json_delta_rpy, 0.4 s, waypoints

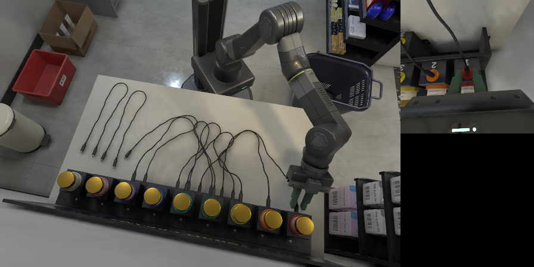R 768 -208 154, 55 -43 -71, 62 79 0, 21. Base. Camera 662 -495 882, -30 17 -94, 47 88 1

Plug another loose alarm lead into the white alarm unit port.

{"arm": {"position": {"x": -47.6, "y": 5.2, "z": 45.3}, "rotation": {"roll": -0.4, "pitch": -0.9, "yaw": -0.2}}, "base": {"forward": 0.1, "left": 0.0, "turn_left": 0.0}}
